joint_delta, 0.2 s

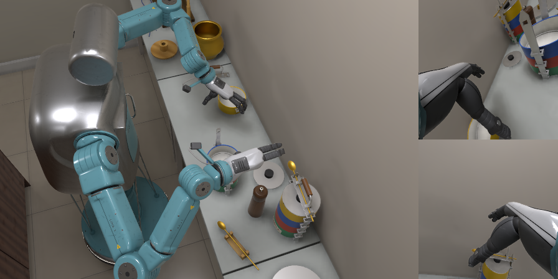R joints 34 64 4 130 60 -57 57, 516 -283 378, 52 53 -67, 84 -17 52, 96, tips 15 -12 123, 21 106 124, 4 106 125. L joints 94 37 -90 121 49 -68 65, 486 56 163, 6 -4 -100, -89 45 -8, 96, tips 15 27 114, 21 -121 114, 4 -122 116. Torso joints 276. Base. Camera 289 -793 1247, 9 55 -83, 99 -15 1

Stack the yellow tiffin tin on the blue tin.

R497499501500498501500500 L480568478484485560457500t500500500i500500500m500500500 T501
